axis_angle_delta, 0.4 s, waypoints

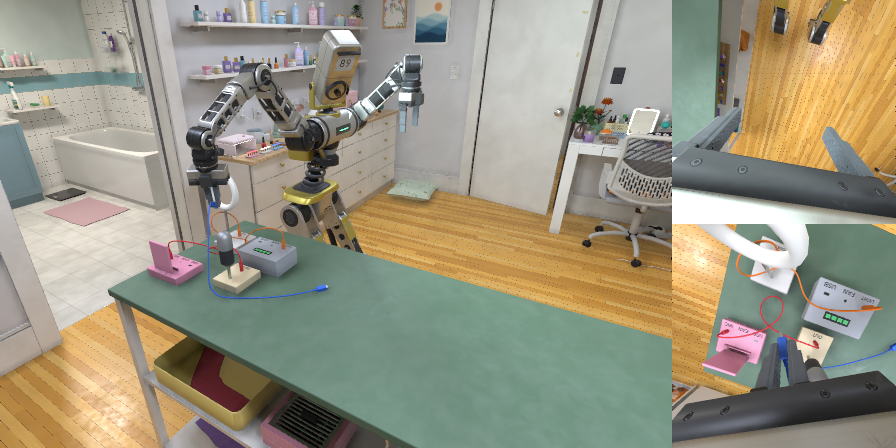R 7 -634 1038, -9 15 -98, 85 52 0, 11. L 402 -32 1198, 0 0 -100, 0 100 0, 110. Base. Camera 911 -1432 1485, -46 78 -42, 87 50 -2

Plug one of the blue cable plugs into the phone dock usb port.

right position: 0.1 0.0 0.0; gripper: 0.0
left position: 0.1 0.0 0.0; rotation: 0.27 0.96 0.02 0.1
base: -7.0 0.0 0.5
